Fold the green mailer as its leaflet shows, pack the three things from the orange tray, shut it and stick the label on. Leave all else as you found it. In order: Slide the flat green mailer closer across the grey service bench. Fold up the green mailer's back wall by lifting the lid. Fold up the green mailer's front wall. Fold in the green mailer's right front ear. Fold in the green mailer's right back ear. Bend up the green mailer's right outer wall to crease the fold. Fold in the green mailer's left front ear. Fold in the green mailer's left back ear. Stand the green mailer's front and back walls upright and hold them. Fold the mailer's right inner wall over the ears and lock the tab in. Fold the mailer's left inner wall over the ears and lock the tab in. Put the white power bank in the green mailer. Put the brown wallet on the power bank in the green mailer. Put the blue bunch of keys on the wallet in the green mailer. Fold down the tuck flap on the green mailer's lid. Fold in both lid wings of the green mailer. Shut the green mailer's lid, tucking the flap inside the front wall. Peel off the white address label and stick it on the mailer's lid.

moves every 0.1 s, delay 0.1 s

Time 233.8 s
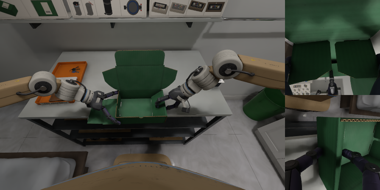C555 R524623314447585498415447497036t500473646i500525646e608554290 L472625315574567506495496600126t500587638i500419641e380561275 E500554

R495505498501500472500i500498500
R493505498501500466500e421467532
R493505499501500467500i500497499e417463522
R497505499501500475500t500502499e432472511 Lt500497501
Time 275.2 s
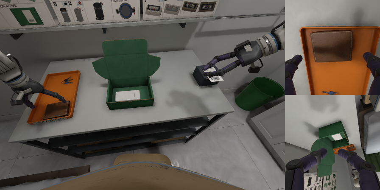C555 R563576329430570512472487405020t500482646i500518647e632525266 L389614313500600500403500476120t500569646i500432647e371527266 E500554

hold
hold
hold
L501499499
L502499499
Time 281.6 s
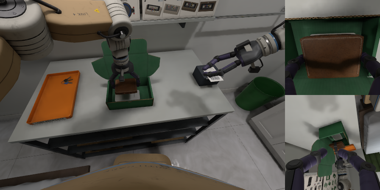C555 R562576328430570512472487405020t500482646i500518647e632525266 L479609336500600500401500488102t500560646i500441647e444524297 E500554

hold
L499499498
hold
L499510498
L499525499e508515500
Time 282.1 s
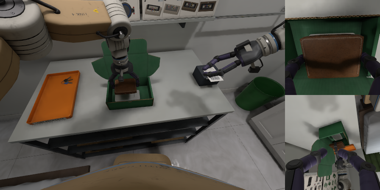C555 R562576328430570512472487405020t500482646i500518647e632525266 L479609336500600500401500488102t500560646i500441647e443524297 E500554

L499532500500500500500
L500529500
L500523499
L499516499t500490501i500516501
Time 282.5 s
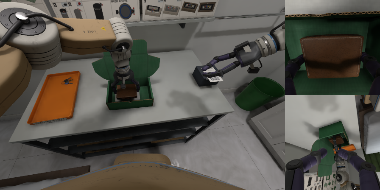C555 R562577328430570512472487405020t500482646i500518647e632525266 L479621337500600500401500488102t500560646i500441647e445532298 E500554

L498509498t500495501i500507501
L498505498t500501500i500499500
L499502498500500500500t500503500i500497500
Lt500504500i500496500
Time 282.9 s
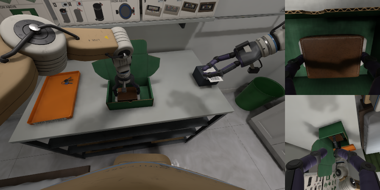C555 R562577328430570512472487405020t500482646i500518647e632525266 L479627337500600500401500488104t500561646i500440647e446536298 E500554

Lt500503500
Lt500503500i500499500
Lt500501500i500499500
hold
hold
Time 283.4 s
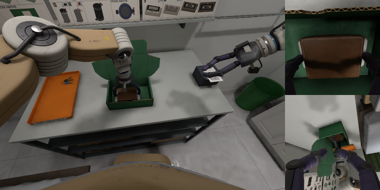C555 R562577328430570512472487405020t500482646i500518647e632525266 L479627337500600500401500488113t500566646i500435647e446536298 E500554

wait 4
L499498498
hold
hold
hold
R499495499e499505504 L499495498
R499488499e498503505 L499488498e503499499
R499479498e498499506 L499479498e503496499
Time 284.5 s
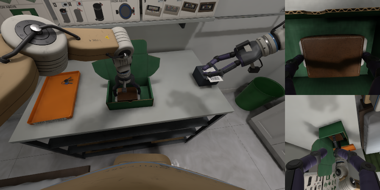C555 R562576328430570512472487405020t500482646i500518647e632526266 L480626337500600500401500489113t500566646i500435647e446535298 E500554

R498476498e497494507 L498477498e504493498
R498479498e497492507 L498480498e506490498
R498482499e497491506 L498483497e506490498
R499484499e497491506 L499484497e506491497
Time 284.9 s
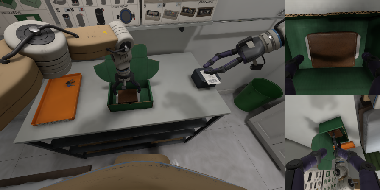C555 R562574329430570512472487405020t500482646i500518647e631531268 L479624338500600500401500489113t500566646i500435647e446538298 E500554

R499481499e497490506 L498482498e507490497
R499480499e496491506 L499480498e508489497
R499485498e496495507 L499485497e508492497
Re496499506 Le508497497
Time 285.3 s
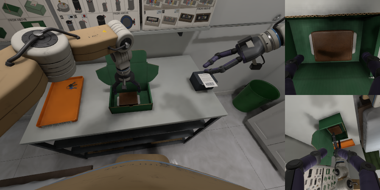C555 R562574330430570512472487405020t500482646i500518647e630533270 L479624338500600500401500488113t500566646i500435647e447540298 E500554

hold
L498499497
R498498499
hold
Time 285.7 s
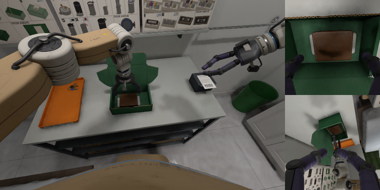C555 R562576330430570511472487405020t500482646i500518647e630537271 L479626338500600500401500488113t500566646i500435647e448543298 E500554

L493497496t500498500i500502500
L475492491500502500500t500492501i500510502
L457489487500503500500t500497500i500501500e442488507
L446490485500505500500t500488502i500517502e437481503
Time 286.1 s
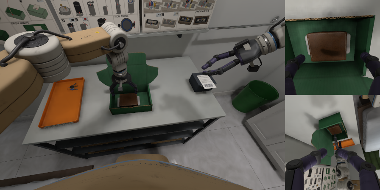C555 R562576330430570512472487405020t500482646i500518647e630537271 L473624337500600500400500490104t500561647i500440648e441542299 E500554

L444494484499505500500t500500499i500498499e444478499
L446495485499505500500t500490501i500517501e450478494
L446495485499506500500t500503499i500496499e452476489
L447495485499506500500t500493501i500513500e455483486
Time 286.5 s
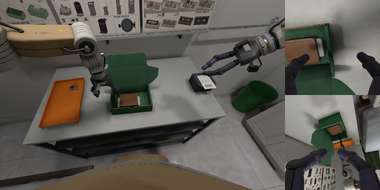C555 R562577330430570512472487405020t500482646i500518647e630537271 L454623332500600501400500496093t500556647i500446648e416534299 E500554

L447496485499505500500t500504499i500495498
L448496485499505500500t500501499i500495498
L448499483499505500500t500502499i500493499
L448500481499505500500
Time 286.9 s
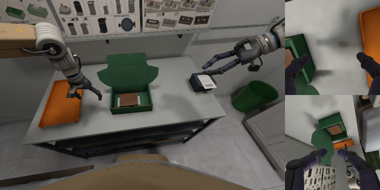C555 R562576330430570512472487405020t500482646i500518647e630537271 L430621325500600500400500506092t500556646i500447647e397528291 E500554

L449502480500505500500t500497500i500502500
L450503479500504500500t500492500i500510500
L450503478500504500500t500496500i500504500e469501471
L451504477499504500500t500490500i500513500e473500471
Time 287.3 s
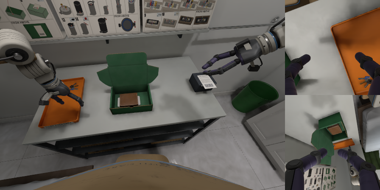C555 R562576330430570512472487405020t500482646i500518647e631537271 L409622317500600500401500512083t500551646i500451647e381529280 E500554

L451504477500505500500t500503500i500500499
L451505477500505501500t500499500i500506500
L450505477500504501500i500497500
L451504477500504501500
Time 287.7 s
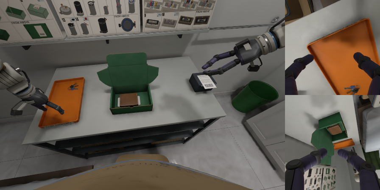C555 R563576330430570512472487405020t500482646i500518647e631537271 L388625308500600500402500519076t500549646i500456647e369531265 E500554

L451504477500504500500t500500499i500500499
L452504478500504500500t500496500i500508500
L451505477500504501500t500499500i500501500
L451504477500505501500t500487499i500517498
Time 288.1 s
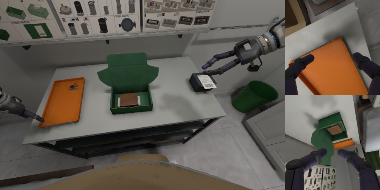C555 R563576330430570512472487405020t500482646i500518647e631537271 L368627299501600500403501525071t500546646i500458646e362534251 E500554

L451504477500505501500t500496500i500499500
L452504478500504501500i500498500
L452504477500504501500t500501501i500495501
L451504477500504501500
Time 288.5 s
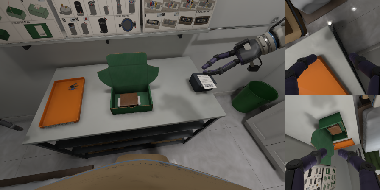C555 R563576330430570512472487405020t500482646i500518647e631537272 L347630289501600500405501531064t500541646i500460646e360538243 E500554

L451504478500505501500t500499500i500502500
L451504477500505501500t500491498i500514498
L453503479500504501500t500499500i500502500
L455503479500504501500t500487498i500518497e510517532
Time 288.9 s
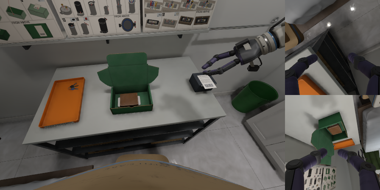C555 R563576330430570512472487405020t500482646i500518647e631537272 L327632280502600500407502537053t500536646i500466646e360539243 E500554

L458503481t500501501i500497501e515529540
L475502489500502502500e513525527
L489498498
Lt500502500
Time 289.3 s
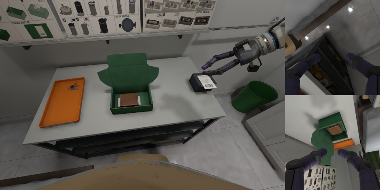C555 R563576330430570512472487405020t500482646i500518647e631537271 L312634274501600500409501541052t500535646i500467647e365548256 E500554

Li500498500
hold
hold
L502498500
L504498500
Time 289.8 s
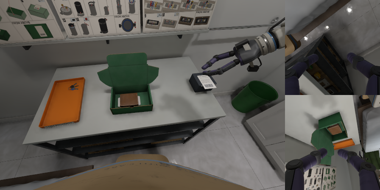C555 R563576330430570512472487405020t500482646i500518647e631537272 L312634274500600500409500541055t500536646i500464647e365549256 E500554

L504498500
L503498499500501500500
hold
hold
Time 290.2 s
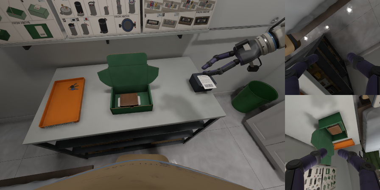C555 R563576330430570512472487405020t500482646i500518647e631537272 L313634274500600500409500541055t500536646i500464647e364548256 E500554

hold
B499500494
B498501483
B496501471
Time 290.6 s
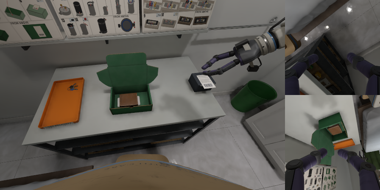C555 R563576330430570511472487405020t500482646i500518647e631537271 L313634274500600500409500541055t500536646i500464647e365548256 E500554

B494501459
B492501447
B490502438
B489502430
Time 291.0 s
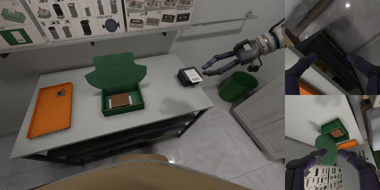C555 R563576330430570512472487405020t500482646i500518647e630537274 L313634274500600500409500541055t500536646i500464647e364548253 E500554

B489502423
B489503421
B488503420
B488502423
